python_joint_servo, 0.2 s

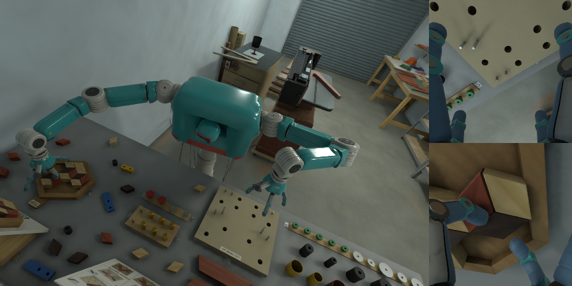R joints 55 69 -59 51 -90 80 -90, 499 -603 38, 0 -1 -100, -13 -99 1, 35, tips 0 -25 112, 95 0 109, 0 23 112, -97 0 107. L joints 87 81 -68 118 -73 93 -33, 389 308 238, 0 0 -100, 0 -100 0, 126, tips 0 73 123, 73 0 123, 0 -73 123, -73 0 123. Torso joints 474. Base. Camera 923 103 893, -75 -6 -66, -25 95 19
right.servo_j([0.965, 1.213, -1.032, 0.898, -1.578, 1.395, -1.574])
right.gripper.move(0.035)
right.move_thumb(0.000, -0.025, 0.112)
right.move_index(0.095, 0.000, 0.109)
right.move_middle(0.000, 0.023, 0.112)
right.move_ring(-0.097, 0.000, 0.107)
left.servo_j([1.523, 1.415, -1.189, 2.060, -1.277, 1.622, -0.575])
left.gripper.move(0.126)
left.move_thumb(0.000, 0.073, 0.123)
left.move_index(0.073, 0.000, 0.123)
left.move_middle(0.000, -0.073, 0.123)
left.move_ring(-0.073, 0.000, 0.123)
torso.move(0.474)
base.move(0.000, 0.000, 0.000)

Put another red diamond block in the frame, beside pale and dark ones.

right.servo_j([0.957, 1.270, -1.021, 0.962, -1.562, 1.413, -1.551])
right.gripper.move(0.041)
right.move_thumb(0.000, -0.027, 0.112)
right.move_index(0.097, 0.000, 0.108)
right.move_middle(0.000, 0.026, 0.112)
right.move_ring(-0.096, 0.000, 0.108)
left.servo_j([1.523, 1.416, -1.188, 2.062, -1.276, 1.622, -0.573])
